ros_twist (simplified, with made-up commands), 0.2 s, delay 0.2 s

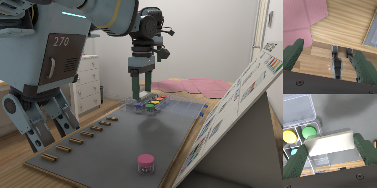R 513 -175 98, 0 0 -100, -15 -99 0, 83. L 472 205 169, 6 -1 -100, -15 -99 0, 90. Base. Camera 698 -790 265, -28 92 -26, 96 29 0

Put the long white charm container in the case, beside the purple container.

right_twist: {linear: {x: -0.106, y: 0.207, z: -0.007}, angular: {x: 0.00, y: 0.00, z: 0.00}}
right_gripper: {position: 0.075}
left_twist: {linear: {x: 0.000, y: 0.000, z: 0.000}, angular: {x: 0.00, y: 0.00, z: 0.00}}
left_gripper: {position: 0.090}
cmd_vel: {linear: {x: 0.000, y: 0.000}, angular: {z: 0.00}}
